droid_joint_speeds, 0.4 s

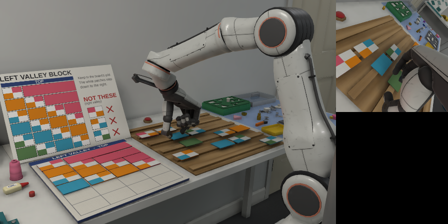R joints -6 13 100 -60 81 75, 609 -55 47, -3 5 -100, 20 -98 -6, 33, tips 22 29 161, 22 105 162, 9 62 105, -14 57 94, -30 56 85. Torso joints 316. Base. Camera -243 666 479, 75 -60 -30, -62 -78 2

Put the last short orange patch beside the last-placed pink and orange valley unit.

[0.62, -0.20, 0.25, 0.45, -1.14, -0.98, 0.75, 0.000, 0.000, 0.000, 0.000, 0.000, 0.000, 0.000, 0.000, 0.000, 0.000, 0.000, 0.000, 0.000, 0.000, 0.000, 0.000, 0.000, 0.000, 0.000]
